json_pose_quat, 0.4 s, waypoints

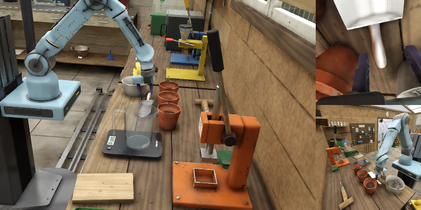R 581 41 63, 20 -2 -98, -97 11 -20, 50. Camera 628 -1308 668, 0 89 -45, 100 4 7
{"arm": {"position": [0.581, 0.041, 0.063], "rotation": [0.066, -0.662, 0.743, -0.074], "gripper": 0.050}}

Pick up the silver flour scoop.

{"arm": {"position": [0.583, 0.017, 0.031], "rotation": [0.062, -0.665, 0.741, -0.069], "gripper": 0.034}}
